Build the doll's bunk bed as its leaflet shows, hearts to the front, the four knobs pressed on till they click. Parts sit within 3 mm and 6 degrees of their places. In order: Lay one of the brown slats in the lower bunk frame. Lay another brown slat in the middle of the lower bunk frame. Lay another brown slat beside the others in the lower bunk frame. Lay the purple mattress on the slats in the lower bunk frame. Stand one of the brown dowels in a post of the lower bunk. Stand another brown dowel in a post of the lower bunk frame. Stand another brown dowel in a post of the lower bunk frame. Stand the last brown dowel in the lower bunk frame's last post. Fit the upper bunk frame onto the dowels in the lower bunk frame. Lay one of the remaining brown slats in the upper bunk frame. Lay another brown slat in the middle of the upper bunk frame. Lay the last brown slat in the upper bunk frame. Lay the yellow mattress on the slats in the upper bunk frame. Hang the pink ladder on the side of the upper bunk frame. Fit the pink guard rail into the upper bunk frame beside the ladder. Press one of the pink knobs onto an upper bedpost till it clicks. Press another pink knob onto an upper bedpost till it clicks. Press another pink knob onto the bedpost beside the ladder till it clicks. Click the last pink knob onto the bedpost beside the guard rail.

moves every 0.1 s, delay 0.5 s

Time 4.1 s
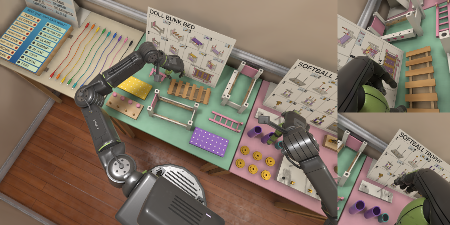C572 R593686295500600500559500581096t515488623i521606624m504606625r487607622l472604602e619666215 L506735372500600500400500495017t515476624i516431625m506456574r490460566l478461560e423702330

L500507500t499508502
L500501499501501500500
hold
hold
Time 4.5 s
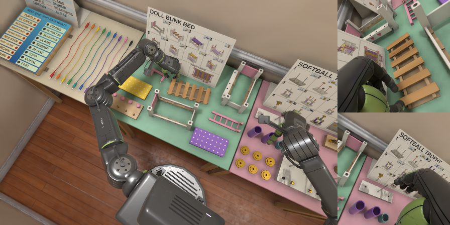C572 R593686296500600500559500581096t515488623i521606624m504606625r487607622l472604602e619666215 L502750378500600499403500525003t516467623i516440623m506457572r490460564l478461558e430707332

hold
hold
L501498498
L501497498
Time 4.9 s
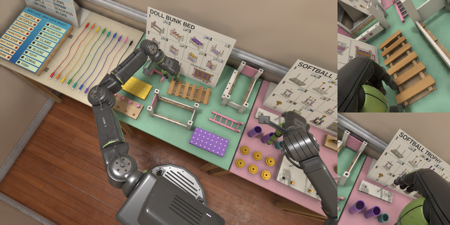C572 R593686295500600500559500581096t515488623i521606624m504606625r487607622l472604602e619666215 L502752378500600500404500529015t515474625i515432625m506456574r490460566l479461560e431708332

hold
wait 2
L500504494
L501510489
L501516486
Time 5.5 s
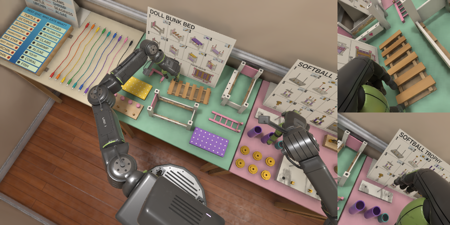C572 R593686295500600500559500581096t515488623i521606624m504606625r487607622l472604602e619666215 L502752378500600500404500529015t515475625i515432625m506456574r490460566l479461560e431708332

L500520486
L500519490
L501514495
L501506498
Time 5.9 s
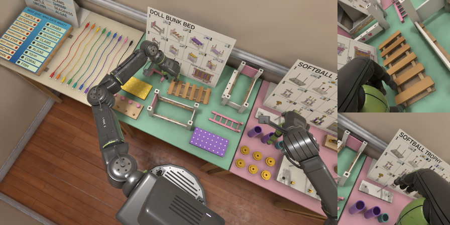C572 R593686295500600500559500581096t515488623i521606624m504606625r487607622l472604602e619666215 L503754376500600500404500529015t515475625i515432625m506456574r490460566l479461560e430708332

hold
L500499499
Lt500494500i500505500
hold
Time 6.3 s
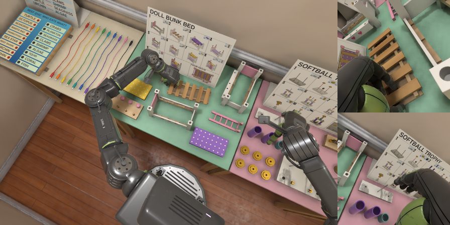C572 R593686295500600500559500581096t515488623i521606624m504606625r487607622l472604602e619666215 L503762372500600500404500529015t515475625i515432625m506456574r490460566l479461560e427711330

Lt500494500i500505500
Lt500495500i500505500
Lt500498499i500502499
Lt501494498i501506498m500500499r500500499l500500499
Lt501490497i501510497m500500497r500500497l501500497
